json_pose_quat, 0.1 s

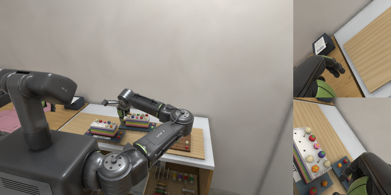R 509 -44 988, 0 0 -100, 86 51 0, 13, tips 15 27 125, 15 66 126, 7 43 74, -10 40 66, -21 39 59. L 444 392 1012, 0 0 -100, -100 1 0, 69, tips 15 -5 124, 23 -89 125, 6 -88 125, -10 -40 66, -22 -39 60. Base. Camera -303 -392 1536, 88 22 -42, 24 -97 1
{"right": {"position": [0.509, -0.044, 0.988], "rotation": [0.001, -0.495, -0.869, -0.002], "gripper": 0.013, "thumb": [0.015, 0.027, 0.125], "index": [0.015, 0.066, 0.126], "middle": [0.007, 0.043, 0.074], "ring": [-0.010, 0.040, 0.066], "little": [-0.021, 0.039, 0.059]}, "left": {"position": [0.444, 0.392, 1.012], "rotation": [0.000, -0.702, 0.712, 0.002], "gripper": 0.069, "thumb": [0.015, -0.005, 0.124], "index": [0.023, -0.089, 0.125], "middle": [0.006, -0.088, 0.125], "ring": [-0.010, -0.040, 0.066], "little": [-0.022, -0.039, 0.060]}, "base": [0.000, 0.000, 0.000]}

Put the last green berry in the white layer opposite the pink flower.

{"right": {"position": [0.516, -0.098, 0.975], "rotation": [0.001, -0.498, -0.867, -0.001], "ring": [-0.010, 0.040, 0.065], "little": [-0.022, 0.039, 0.059]}, "left": {"middle": [0.006, -0.089, 0.125]}}
